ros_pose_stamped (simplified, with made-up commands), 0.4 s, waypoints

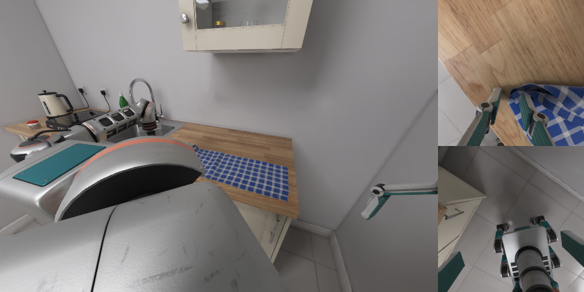R 416 44 1132, 0 0 -100, 0 -100 0, 144. L 52 787 936, 0 0 -100, 100 1 0, 32. Camera 88 82 1389, 35 78 -51, 91 -41 0
right_pose: {position: {x: 0.4164, y: 0.0436, z: 1.1321}, orientation: {x: -1.000, y: 0.000, z: 0.001, w: 0.000}}
right_gripper: {position: 0.1439}
left_pose: {position: {x: 0.0522, y: 0.7874, z: 0.9356}, orientation: {x: -0.704, y: -0.710, z: 0.001, w: 0.002}}
left_gripper: {position: 0.0316}

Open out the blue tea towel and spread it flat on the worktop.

right_pose: {position: {x: 0.4165, y: 0.0438, z: 1.1320}, orientation: {x: -1.000, y: 0.000, z: 0.001, w: 0.000}}
right_gripper: {position: 0.1440}
left_pose: {position: {x: 0.0320, y: 0.7872, z: 0.9594}, orientation: {x: -0.704, y: -0.710, z: 0.002, w: 0.002}}
left_gripper: {position: 0.0366}
